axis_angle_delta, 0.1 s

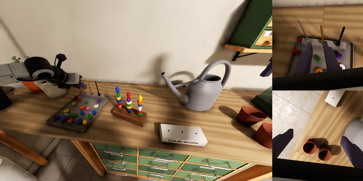R 392 -387 327, 0 0 -100, 94 34 0, 128. L 596 396 138, 68 11 -72, 16 -99 0, 28. Base. Head 6 35. Camera 158 9 442, 81 9 -57, 10 -99 0

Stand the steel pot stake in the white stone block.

right position: 0.0 0.0 0.0
left position: 1.4 3.5 -3.6; rotation: 0.03 -0.31 0.95 3.2
base: 0.0 0.0 0.0
